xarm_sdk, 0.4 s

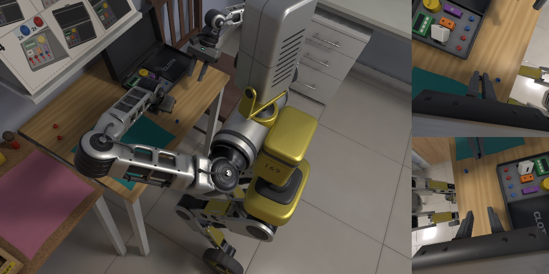R 330 -166 81, 1 53 -85, 100 -1 0, 32. L 358 8 53, 7 -42 -91, -99 -16 0, 8. Base. Camera -42 586 939, 20 -52 -83, -87 -48 9
right.set_servo_cartesian([329.6, -166.4, 81.0, 179.7, -31.9, 89.4])
right.set_gripper_position(247)
left.set_servo_cartesian([358.3, 8.2, 52.7, -179.8, -25.0, -81.0])
left.set_gripper_position(65)
base.move(0.0, 0.0, 0.0)

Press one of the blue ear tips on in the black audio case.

right.set_servo_cartesian([329.8, -166.7, 80.6, 179.9, -31.9, 89.3])
left.set_servo_cartesian([408.2, -52.7, 59.0, -179.8, -25.1, -81.0])
left.set_gripper_position(0)
base.move(-0.2, 0.0, 0.0)
